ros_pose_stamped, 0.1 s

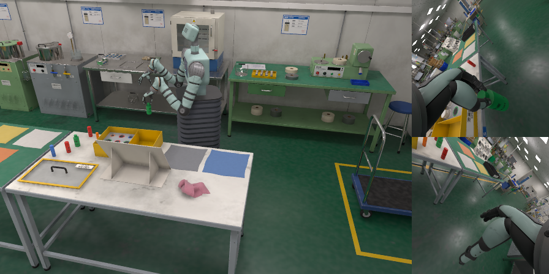R 403 -268 238, 0 0 -100, 100 0 0, 81, tips 13 -10 103, 18 89 104, 3 90 105. L 392 133 220, 0 -1 -100, -100 -1 0, 14, tips 13 -24 104, 18 -50 105, 3 -52 105. Base. Camera 369 2449 1232, -16 -85 -50, -98 18 1
right_pose: {position: {x: 0.4027, y: -0.2680, z: 0.2381}, orientation: {x: 0.707, y: 0.707, z: 0.000, w: 0.002}}
right_gripper: {position: 0.0806}
right_thumb: {thumb_x: 0.0126, thumb_y: -0.0103, thumb_z: 0.1033}
right_index: {index_x: 0.0178, index_y: 0.0890, index_z: 0.1043}
right_middle: {middle_x: 0.0034, middle_y: 0.0896, middle_z: 0.1053}
left_pose: {position: {x: 0.3921, y: 0.1331, z: 0.2195}, orientation: {x: 0.709, y: -0.705, z: 0.004, w: 0.001}}
left_gripper: {position: 0.0143}
left_thumb: {thumb_x: 0.0128, thumb_y: -0.0242, thumb_z: 0.1044}
left_index: {index_x: 0.0180, index_y: -0.0502, index_z: 0.1047}
left_middle: {middle_x: 0.0033, middle_y: -0.0521, middle_z: 0.1049}
base: {forward: 0.0000, left: 0.0000, turn_left: 0.000}

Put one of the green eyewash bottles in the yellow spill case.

right_pose: {position: {x: 0.4057, y: -0.2691, z: 0.2364}, orientation: {x: 0.707, y: 0.707, z: 0.000, w: 0.000}}
left_pose: {position: {x: 0.3951, y: 0.1320, z: 0.2188}, orientation: {x: 0.709, y: -0.705, z: 0.003, w: 0.002}}
left_gripper: {position: 0.0003}
left_thumb: {thumb_x: 0.0141, thumb_y: -0.0415, thumb_z: 0.0992}
left_index: {index_x: 0.0171, index_y: -0.0398, index_z: 0.1009}
left_middle: {middle_x: 0.0038, middle_y: -0.0443, middle_z: 0.1014}
base: {forward: 0.0185, left: -0.0135, turn_left: 0.048}
